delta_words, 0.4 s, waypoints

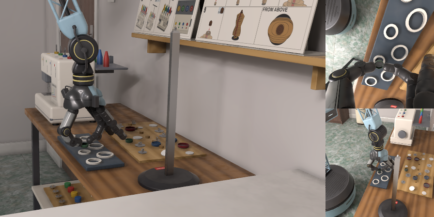R -213 375 1233, 2 100 3, 72 -3 69, 17, tips 0 -23 158, 30 119 162, 0 18 160, -30 119 162. Camera 418, 1 21 98, 100 -4 0

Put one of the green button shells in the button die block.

R right 1 down 16 tipaway 0 close 4t500501499i500502498m500497499r500502498
